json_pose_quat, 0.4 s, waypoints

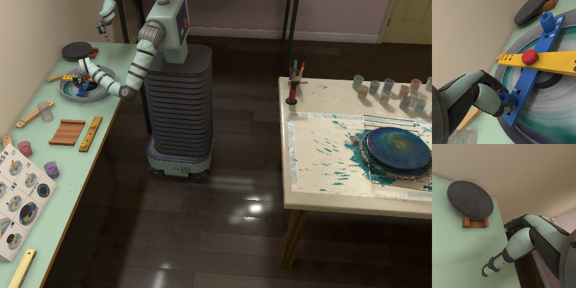R 474 -141 164, 0 1 -100, 71 -70 0, 81, tips 13 -10 103, 18 89 104, 3 90 105. L 479 276 77, 3 1 -100, -94 34 -3, 20, tips 13 -23 104, 15 -55 105, 3 -55 105. Base. Camera -535 1916 1376, 10 -70 -71, -99 -14 0
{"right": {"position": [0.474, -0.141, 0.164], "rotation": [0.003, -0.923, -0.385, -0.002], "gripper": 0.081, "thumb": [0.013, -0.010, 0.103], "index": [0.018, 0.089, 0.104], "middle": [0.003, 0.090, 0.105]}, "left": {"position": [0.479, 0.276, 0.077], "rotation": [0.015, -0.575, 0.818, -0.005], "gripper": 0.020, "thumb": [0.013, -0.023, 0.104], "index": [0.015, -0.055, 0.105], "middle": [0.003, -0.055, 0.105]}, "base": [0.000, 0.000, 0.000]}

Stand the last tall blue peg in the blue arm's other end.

{"right": {"position": [0.475, -0.140, 0.165], "rotation": [0.003, -0.921, -0.389, -0.001]}, "left": {"position": [0.479, 0.276, 0.076], "rotation": [0.013, -0.576, 0.818, -0.005], "gripper": 0.025, "thumb": [0.013, -0.019, 0.104], "index": [0.014, -0.057, 0.105], "middle": [0.003, -0.059, 0.105]}}
